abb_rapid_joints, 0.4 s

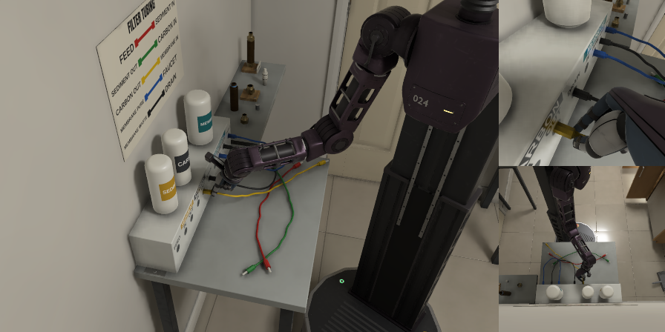R joints 4 10 30 79 -23 -79 139, 342 -472 901, 49 -30 -82, -83 -44 -33, 0, tips 7 34 104, 14 49 107, 6 37 56, -8 35 50, -18 34 45. Torso joints 898. Base. Camera 984 239 1851, -56 -49 -67, -66 75 0
MoveAbsJ [4.0,10.3,30.1,79.3,-23.0,-79.1,138.6], vmax, fine, tool0;
g_MoveTo 0.0;
Set_thumb [7.1,33.5,103.7];
Set_index [14.0,49.0,106.9];
Set_middle [5.6,36.7,56.3];
Set_ring [-8.2,35.0,50.1];
Set_little [-18.0,33.9,45.1];
Set_torso [898.4];
Set_base [0.0,0.0,0.0];

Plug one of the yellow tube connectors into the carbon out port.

MoveAbsJ [4.4,10.6,30.1,78.8,-23.2,-78.1,138.7], vmax, fine, tool0;
g_MoveTo 0.3;
Set_thumb [14.3,52.2,96.1];
Set_index [17.9,23.6,96.3];
Set_middle [5.7,37.7,54.9];
Set_ring [-8.1,35.9,48.7];
Set_little [-18.0,34.8,44.0];
